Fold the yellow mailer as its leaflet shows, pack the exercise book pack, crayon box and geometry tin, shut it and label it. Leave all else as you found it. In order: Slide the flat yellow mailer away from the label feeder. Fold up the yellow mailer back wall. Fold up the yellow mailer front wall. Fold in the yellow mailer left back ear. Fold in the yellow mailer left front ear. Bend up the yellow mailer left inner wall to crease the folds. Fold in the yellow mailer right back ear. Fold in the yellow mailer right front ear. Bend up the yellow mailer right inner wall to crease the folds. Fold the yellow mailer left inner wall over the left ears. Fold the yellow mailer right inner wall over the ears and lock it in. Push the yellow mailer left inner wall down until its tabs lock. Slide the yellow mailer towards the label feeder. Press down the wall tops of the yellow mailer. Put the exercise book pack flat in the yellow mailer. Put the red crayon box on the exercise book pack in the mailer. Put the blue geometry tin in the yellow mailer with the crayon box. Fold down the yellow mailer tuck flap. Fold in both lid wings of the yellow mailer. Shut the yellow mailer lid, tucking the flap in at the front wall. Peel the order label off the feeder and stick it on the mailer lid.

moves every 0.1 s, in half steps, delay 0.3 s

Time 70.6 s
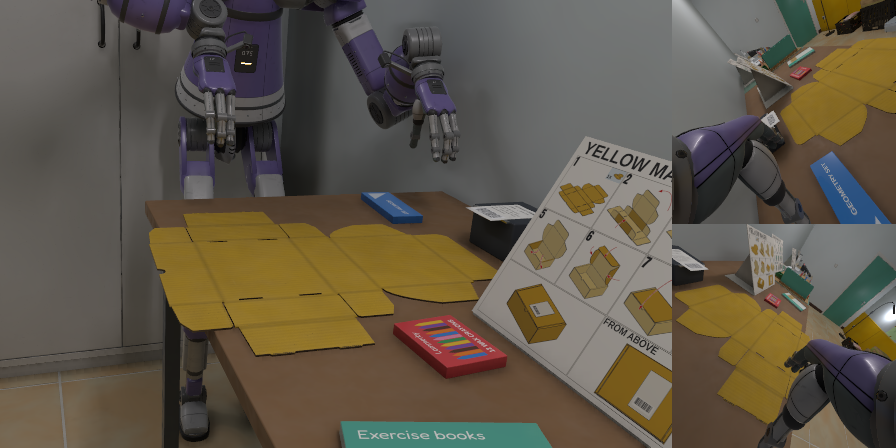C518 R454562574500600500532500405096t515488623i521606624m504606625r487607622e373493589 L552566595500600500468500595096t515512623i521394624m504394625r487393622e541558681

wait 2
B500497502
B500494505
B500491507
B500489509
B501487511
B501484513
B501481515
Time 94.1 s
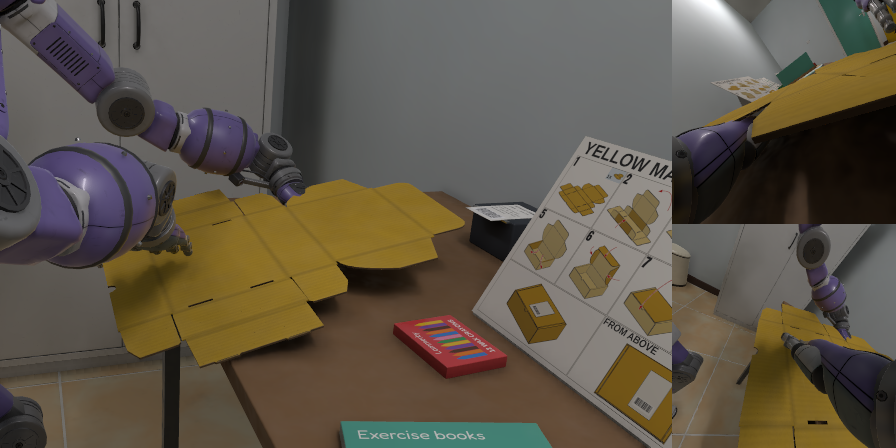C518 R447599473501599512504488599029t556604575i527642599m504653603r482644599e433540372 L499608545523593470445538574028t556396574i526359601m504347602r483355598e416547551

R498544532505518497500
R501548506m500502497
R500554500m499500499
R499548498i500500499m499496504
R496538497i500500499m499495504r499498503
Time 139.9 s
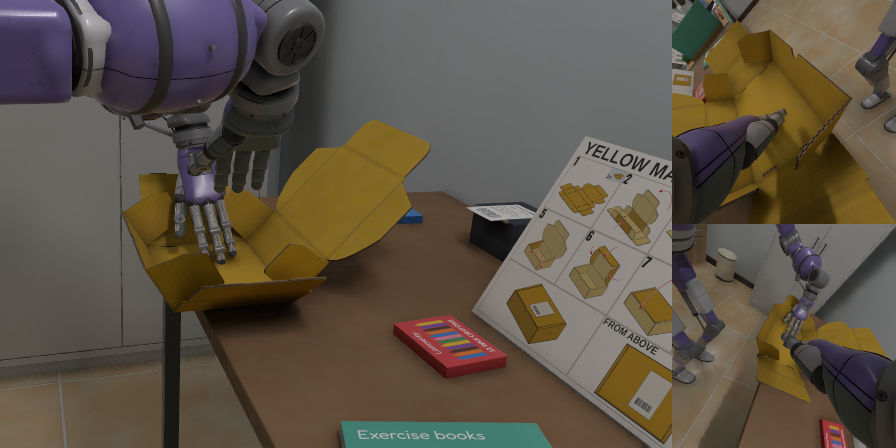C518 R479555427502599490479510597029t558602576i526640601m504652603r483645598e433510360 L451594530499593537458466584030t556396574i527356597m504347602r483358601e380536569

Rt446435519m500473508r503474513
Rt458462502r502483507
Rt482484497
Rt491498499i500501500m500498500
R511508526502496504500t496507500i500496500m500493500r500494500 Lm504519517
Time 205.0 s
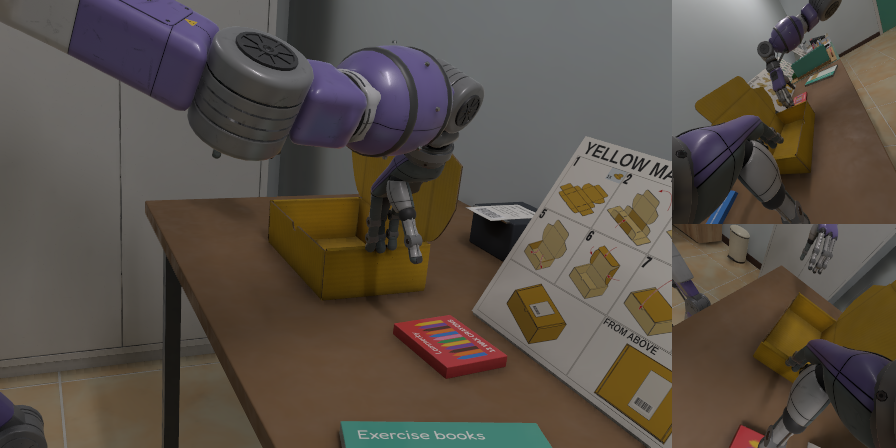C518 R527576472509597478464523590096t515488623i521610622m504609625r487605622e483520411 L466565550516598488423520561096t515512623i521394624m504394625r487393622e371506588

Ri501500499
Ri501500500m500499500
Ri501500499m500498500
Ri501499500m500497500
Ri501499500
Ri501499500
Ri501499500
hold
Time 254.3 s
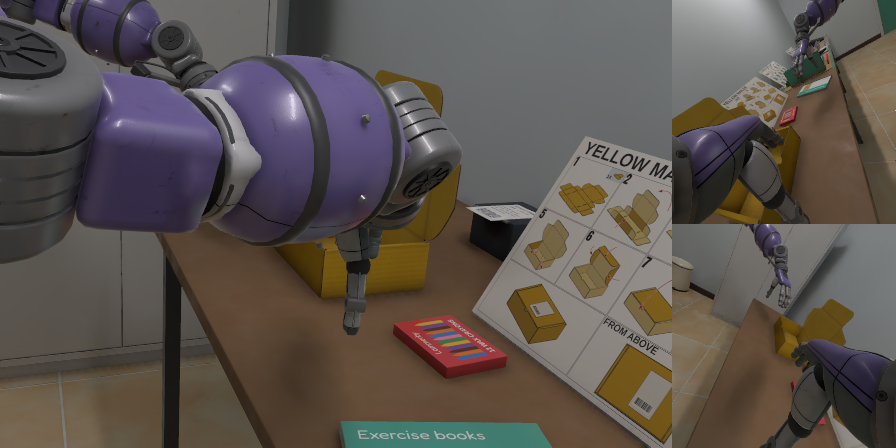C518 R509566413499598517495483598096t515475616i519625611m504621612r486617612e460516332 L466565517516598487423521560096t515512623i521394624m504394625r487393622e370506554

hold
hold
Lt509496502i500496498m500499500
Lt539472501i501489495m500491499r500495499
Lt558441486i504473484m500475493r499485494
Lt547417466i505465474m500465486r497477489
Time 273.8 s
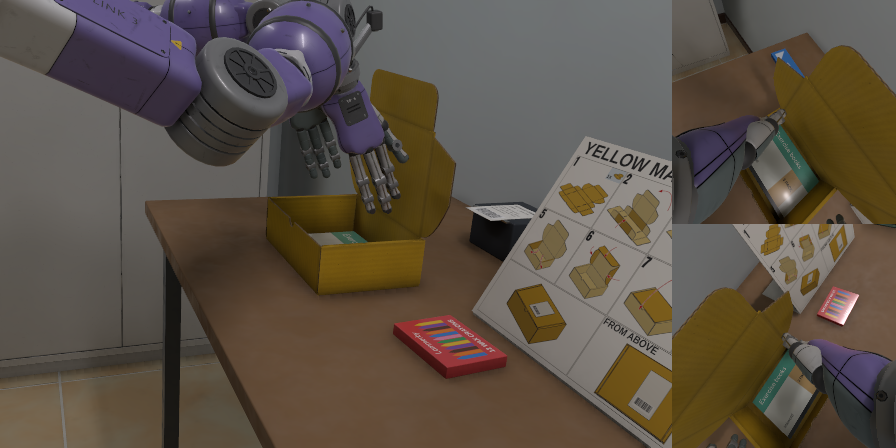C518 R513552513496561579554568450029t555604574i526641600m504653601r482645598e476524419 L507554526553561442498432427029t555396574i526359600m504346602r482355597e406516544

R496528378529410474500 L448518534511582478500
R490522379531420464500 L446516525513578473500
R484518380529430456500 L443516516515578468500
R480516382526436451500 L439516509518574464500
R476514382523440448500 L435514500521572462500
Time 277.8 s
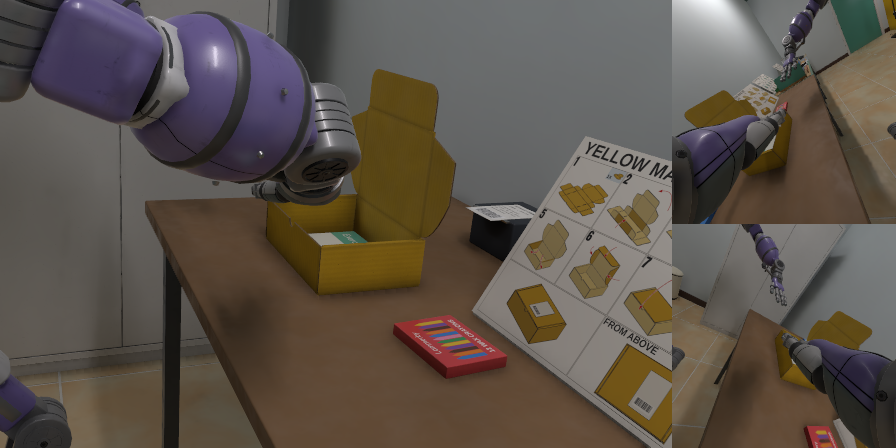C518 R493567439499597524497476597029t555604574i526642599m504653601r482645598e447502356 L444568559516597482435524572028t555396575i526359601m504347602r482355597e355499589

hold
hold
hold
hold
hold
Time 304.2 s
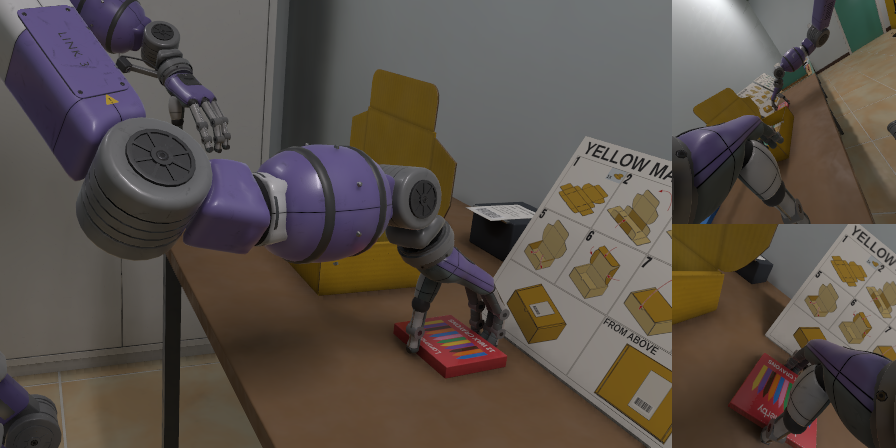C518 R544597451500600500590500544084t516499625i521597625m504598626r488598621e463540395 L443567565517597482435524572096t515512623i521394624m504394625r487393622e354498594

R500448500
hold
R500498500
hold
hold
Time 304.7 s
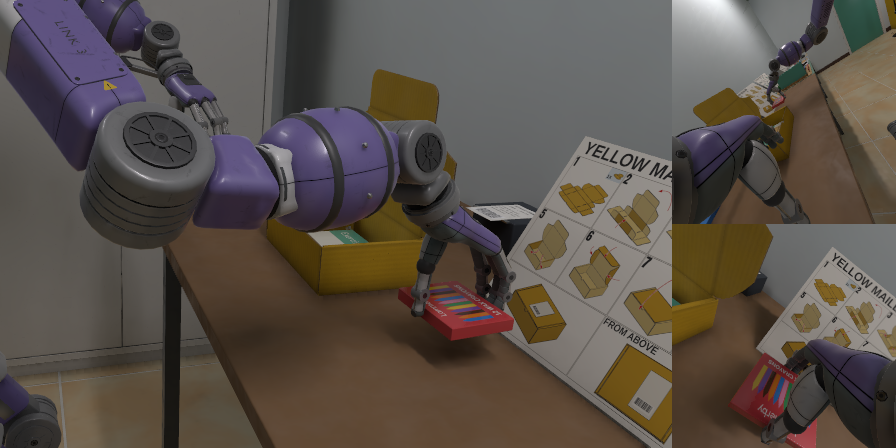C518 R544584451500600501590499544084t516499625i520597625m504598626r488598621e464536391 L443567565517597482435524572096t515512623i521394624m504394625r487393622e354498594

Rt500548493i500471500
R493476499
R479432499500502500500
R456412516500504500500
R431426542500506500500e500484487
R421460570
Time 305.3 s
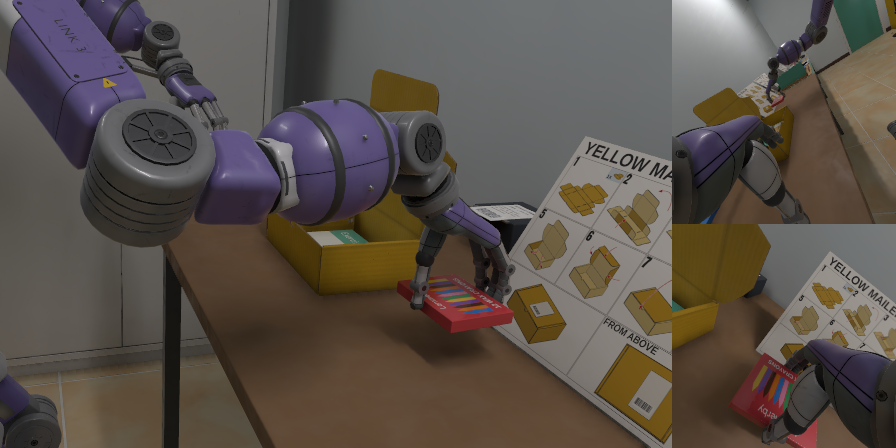C518 R543580450500600500590500544084t515499624i521597625m504598626r488598621e464535391 L443567565517597482435524572096t515512623i521394624m504394625r487393622e354498594

R424482588498502501500
R433496602499502503500
R439500610
R448504610500502500500
R453506614500502500500
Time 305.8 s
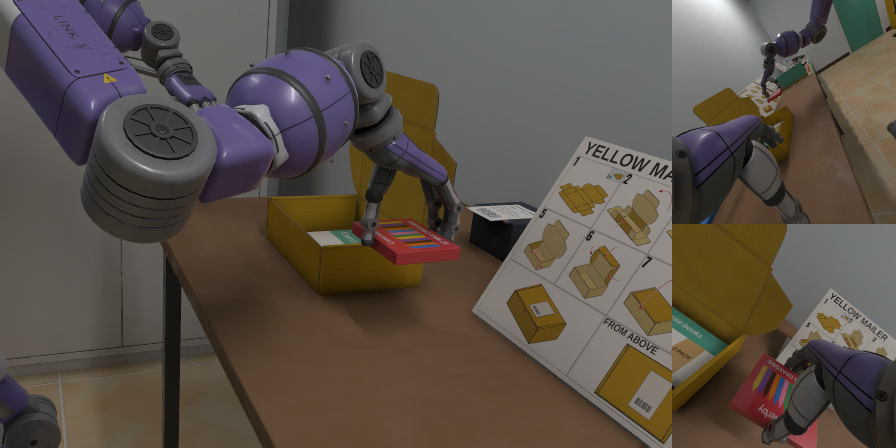C518 R526567466500600500591500540084t515499624i521597625m504598626r488598621e465534391 L443567565517597482435524572096t515512623i521394624m504394625r487393622e354498594

R459508618
R464510615500502500500e512518602
R467510616e508510604
R471512618e501506607
R481522604e494504593
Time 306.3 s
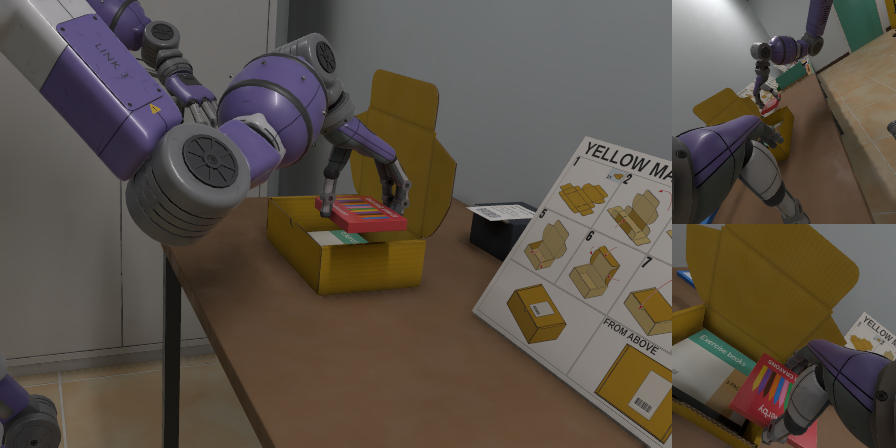C518 R514569495500600500592500539084t515499624i521597625m504598626r488598621e469544414 L443567565517597482435524572096t515512623i521394624m504394625r487393622e354498594

R493544575e487506563
R503566546e483512533
R505582522e480518513
R504576507e480518501
R502558499e485514497
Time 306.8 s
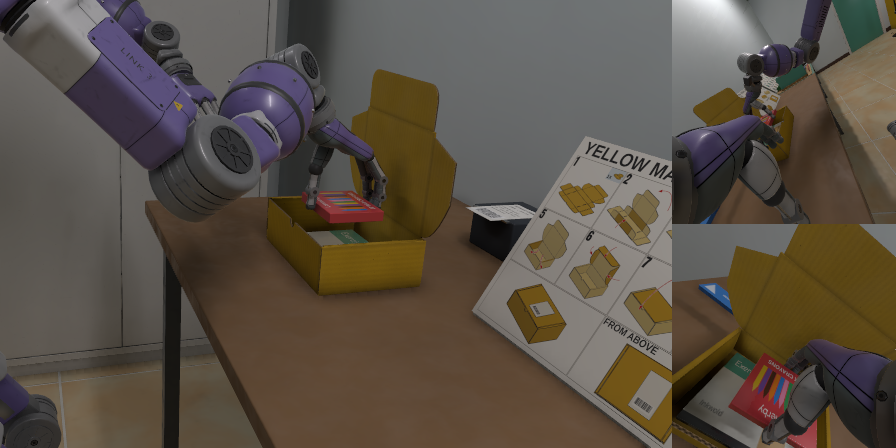C518 R509576520500600500592500538084t515499624i521597625m504598626r488598621e469545439 L443567565517597482435524572096t515512623i521394624m504394625r487393622e354498594

R501538497e490510494
R501524497e494506496
R499512498e496502497
hold
R499502498500502500500
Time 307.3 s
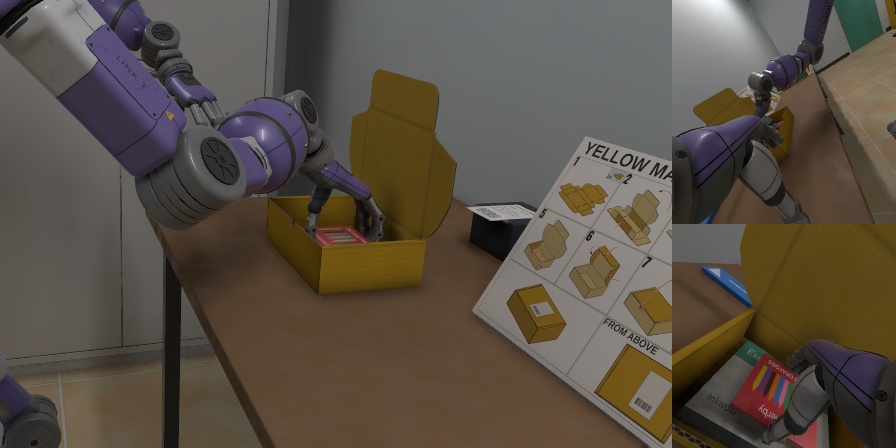C518 R510591522500600500592500538084t515499624i521597625m504598626r488598621e465549440 L443567565517597482435524572096t515512623i521394624m504394625r487393622e354498594

R502500499
hold
Rt500525500i500486501m500493500r500496501
Rt501500500i500500501m500500501r500500501
Rt500499500i500501500m500501500r500501500
Rt500499500i500501500m500502500r500502500
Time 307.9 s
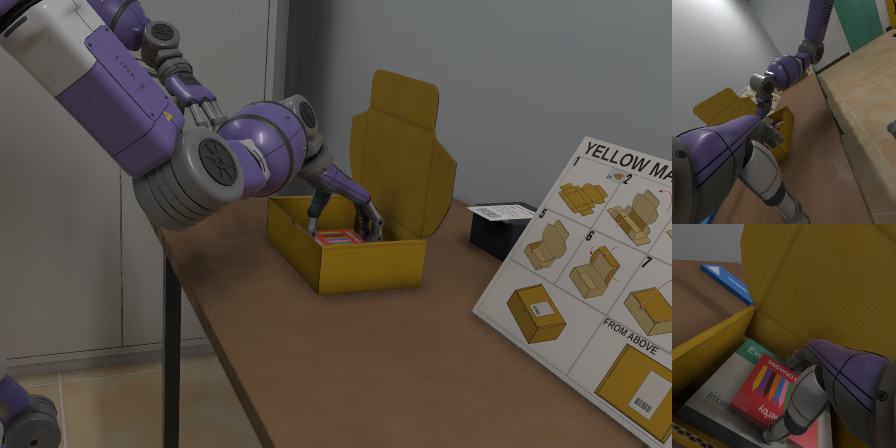C518 R510592522500600500593500537084t514498624i521597625m504598626r488598621e464549440 L443567565517597482435524572096t515512623i521394624m504394625r487393622e354498594

Rt500499501i500501500m500502500r500502500
Rt500499500i500502500m500503500r500503500
Rt500493499i500506499m500506500r500506500
Rt500494499i500505499m500504500
Rm500502499
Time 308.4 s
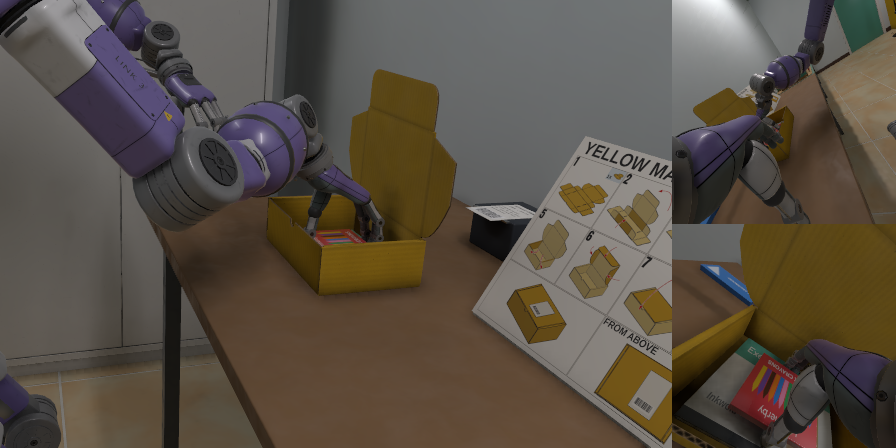C518 R510592522500600500593500537091t515494624i521600625m504600626r488601622e464549440 L443567565517597482435524572096t515512623i521394624m504394625r487393622e354498594

hold
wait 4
R500484500
R500456500
R498432492504484498500t501499500m500502500r500501500
R492426475507458496500
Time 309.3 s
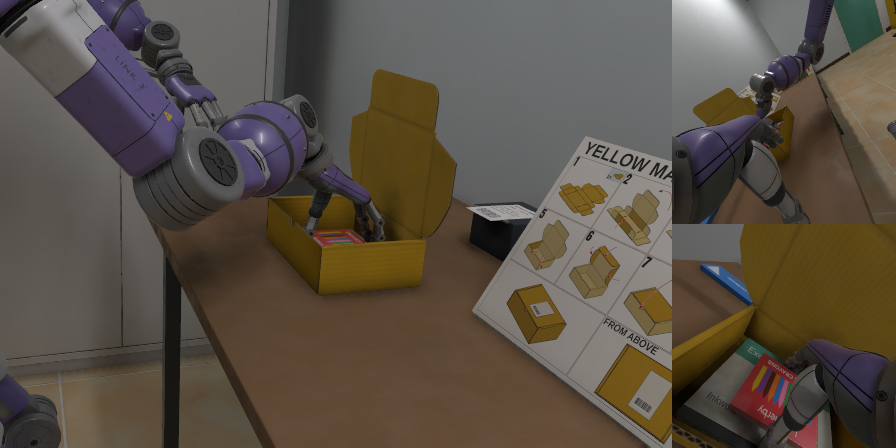C518 R510592522500600500593500537096t515489623i521605624m504605625r488606622e464549440 L443567565517597482435524572096t515512623i521394624m504394625r487393622e354498594

R487430448510438493500
R481436420512430492500e525468359
R478450399512432494500e514456342
R474462388512438496500
R473474381512446496500
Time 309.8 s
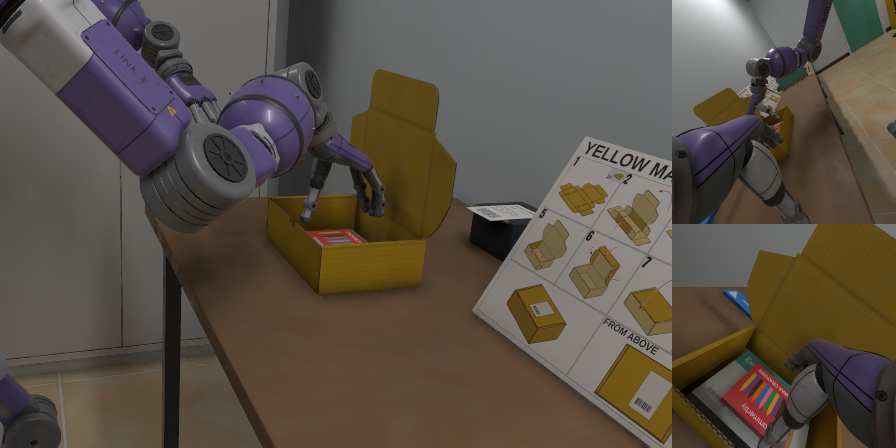C518 R509577517503600505581495559096t515488623i521605624m504607625r488607622e469546429 L443567565517597482435524572096t515512623i521394624m504394625r487393622e354498594

R476484378509452495500
R478490377507456496500
R476494373508460498500
R476500373508462498500
R477504372506464499500
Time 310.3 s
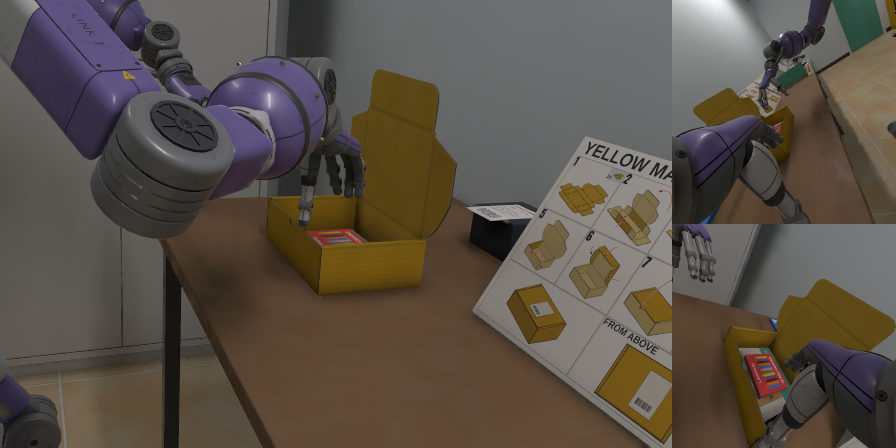C518 R502568492504599515543485589096t516488623i521605624m504607625r488607622e466532390 L443567565517597482435524572096t515512623i521394624m504394625r487393622e354498594

R478506374506468499500
R480506373505470497500
R485506400504476498500
R493502452502488499500
R499502485
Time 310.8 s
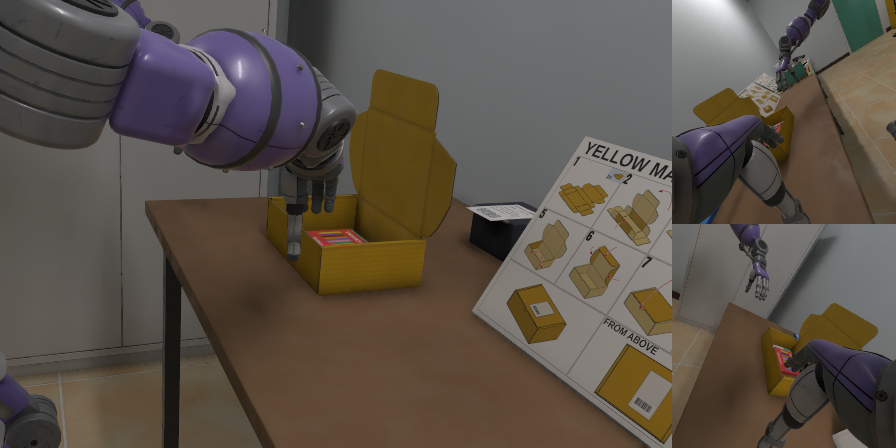C518 R495567457500597522507478597096t516488623i521605624m504607625r488607622e453509365 L443567565517597482435524572096t515512623i521394624m504394625r487393622e354498594

hold
hold
B504500500
B517499500
B533499499
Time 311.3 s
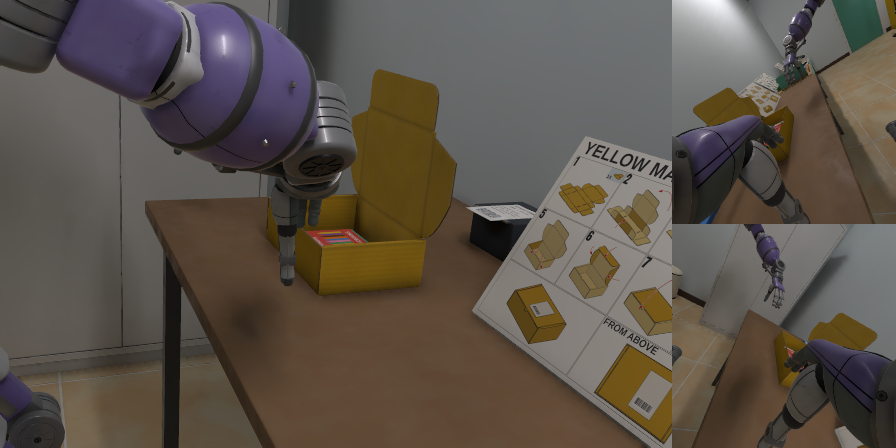C518 R493568445499597524496476597096t516488623i521605624m504607625r488607622e450499361 L443567565517597482435524572096t515512623i521394624m504394625r487393622e354498594

B546498499
B550498499
B543499499
B528500499
hold
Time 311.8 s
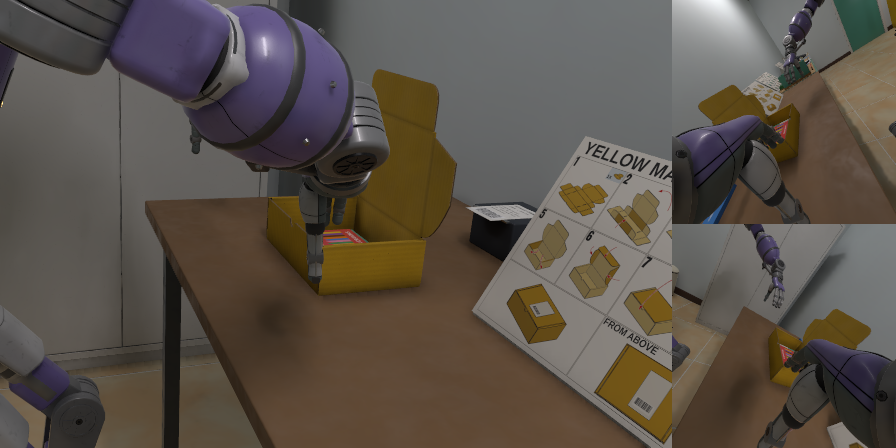C518 R503567448500597524496476597096t516488623i521605624m504607625r488607622e460499365 L454567569517597482435524572096t515512623i521394624m504394625r487393622e366498598

hold
hold
hold
hold
hold
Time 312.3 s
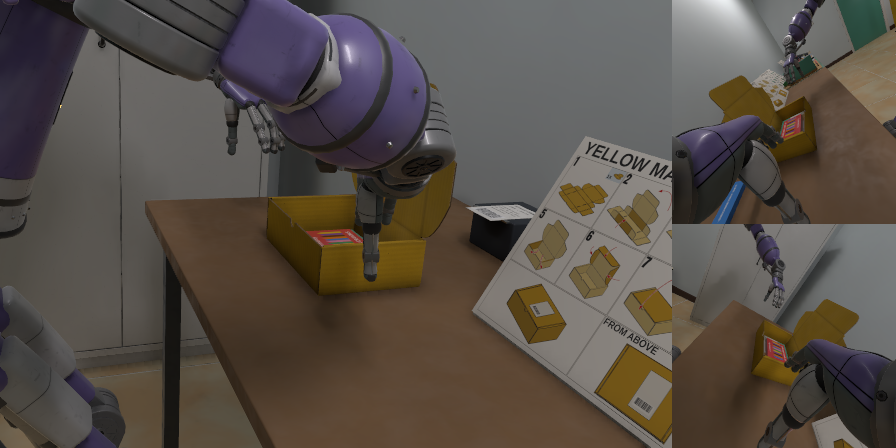C518 R516568453499597524496476597096t516488623i521605624m504607625r488607622e472499370 L467567573516597482435524572096t515512623i521394624m504394625r487393622e378498603

hold
L537496524502482504500t500499500i500503501m500502500r500501500
L575492549502464508500t500496501i500506501m500506500r500505500
L598492560503454510500t500495501i500505501
L600496555503454510500t500491502i500505501m500502501r500504500
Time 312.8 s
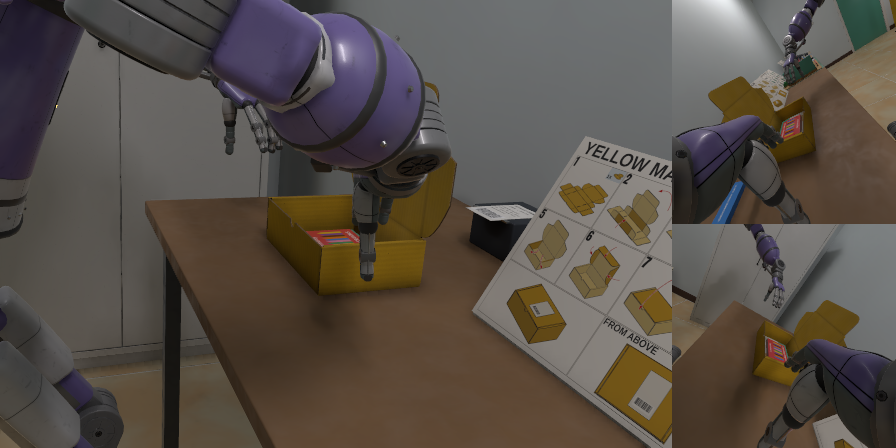C518 R515568452499597524496476597096t516488623i521605624m504607625r488607622e472499369 L466567573517597482435524572096t515512623i521394624m504394625r487393622e377498603

L599500548502458508500t500498500i500500501m500501500
L600504546502458508500i500499500
L602510542505456509500t500502500m500501500
L608516539505456509500t500501500
L608522535505456509500i500498499
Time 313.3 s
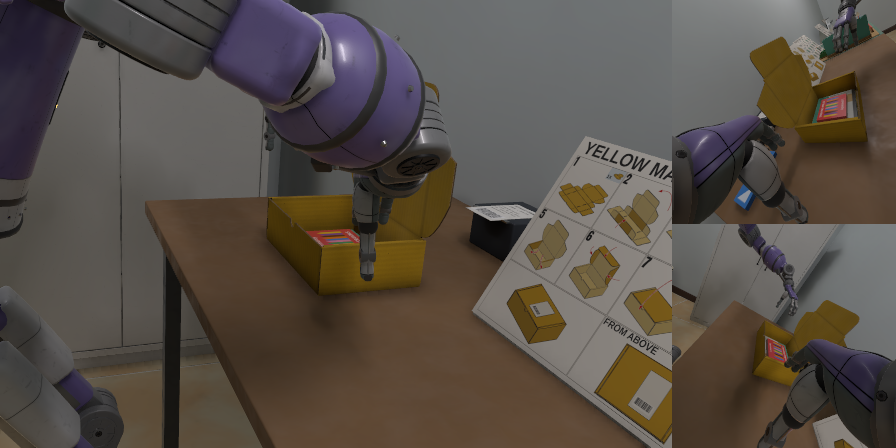C518 R515568452499597524496476597096t516488623i521605624m504607625r488607622e472499369 L489566586514598489412517545090t515504625i521401626m504399625r487399622e389516601

L608526530505454509500
L605534525505452509500
L604542519505452509500e611516457
L599554510505448511500e613512445
L589558504505450511500
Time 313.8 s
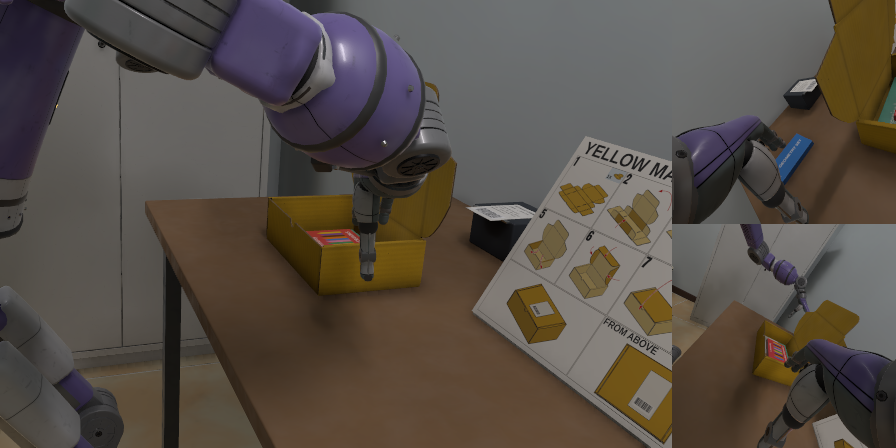C518 R515568452499597524496476597096t516488623i521605624m504607625r488607622e472499369 L516571596508600495401508508089t515506624i521404627m504400625r487399622e415527596

L554540500505468506500
L521516501
hold
hold
L505538502500496500500
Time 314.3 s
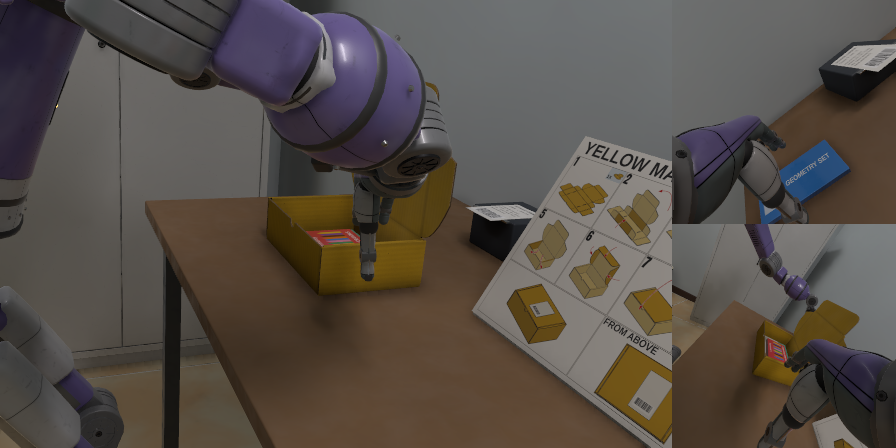C518 R515568452499597524496476597096t516488623i521605624m504607625r488607622e472499369 L538582598500600499404499471089t515507624i521404627m504400625r487399622e441530582

L511568503500492500500
L506572504
L502548504
L498526501
hold
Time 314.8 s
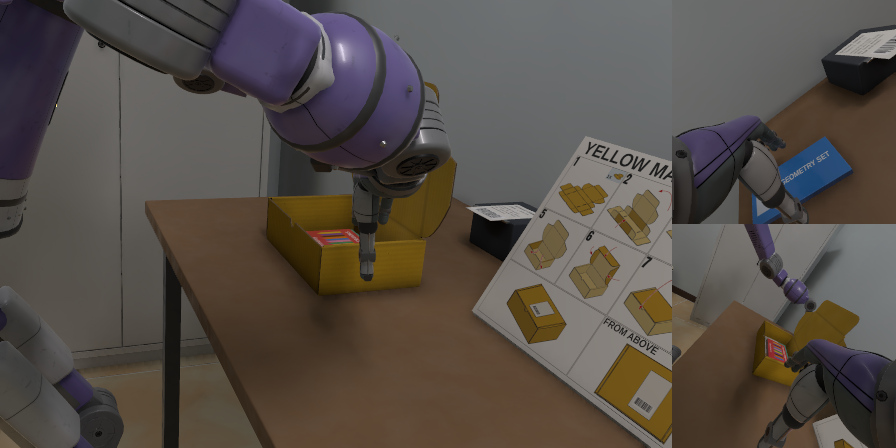C518 R515568452499597524496476597096t516488623i521605624m504607625r488607622e472499369 L539588598500600500406500466090t515507624i521404627m504400625r487399622e444531579

L500502500
Lt500496500i500494498m500503500r500502500
Lt500491500i500500498m500508500r500508500
Lt500488500i500504498m500512500r500511500
Lt500488500i500506499m500512500r500511500
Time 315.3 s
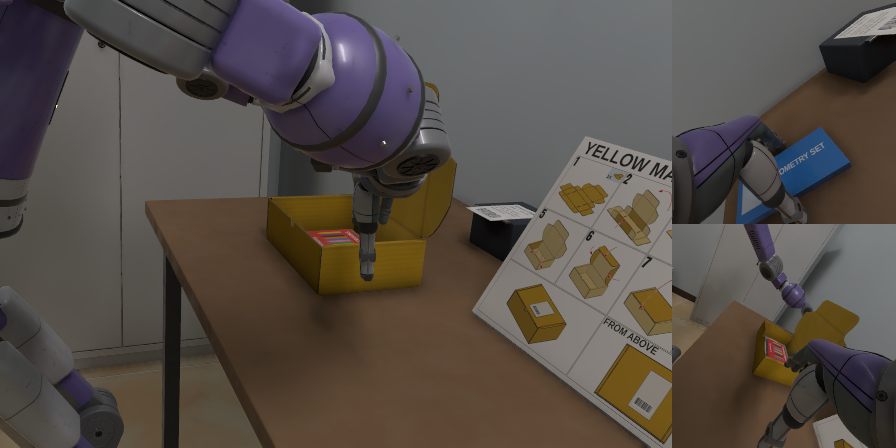C518 R515568452499597524496476597096t516488623i521605624m504607625r488607622e472499369 L540596599500600500406500465089t515507624i521404627m504400625r487399622e445533576

Lt500488500i500508499m500512500r500511500
Lt500501500i500511500m500505500r500505500
Lt500501500i500505500m500501500r500503500
Lt500483499i500504500m500504499
Lt502464494i500511500m500508499r500504499
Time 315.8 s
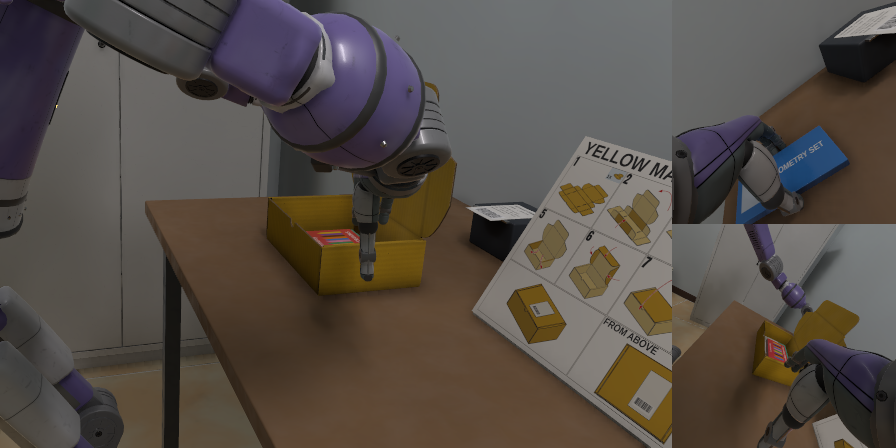C518 R515568452499597524496476597096t516488623i521605624m504607625r488607622e472499369 L540597599500600500406500465065t515492624i521410626m504414625r488414622e445533576

Lt503454488i500520498m500512498r500507499
Lm500514497
Lt502456487i499525496m500518496
L500496500t501457487
L500484500t501461490i500522497m501516497
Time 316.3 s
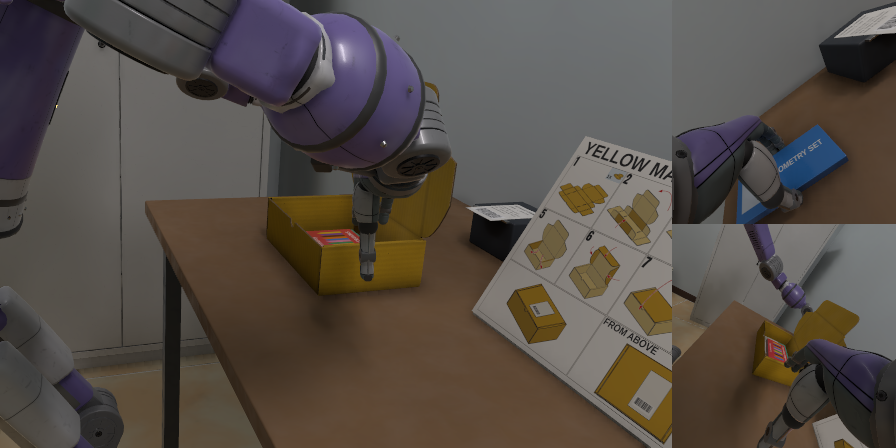C518 R515568452499597524496476597096t516488623i521605624m504607625r488607622e472499369 L540597599500600500406500465059t516489624i521415626m504415626r487415621e445533576

L500464500t500467492i501517498m501513498r501506500
L496440506t499473495i501513499m501511498
L488422515t498478497i500510500m501509499r501504500
L470420524500498500500t497482498i500508500m501508499
L453426531t497483498i500507500r500503500e447478550
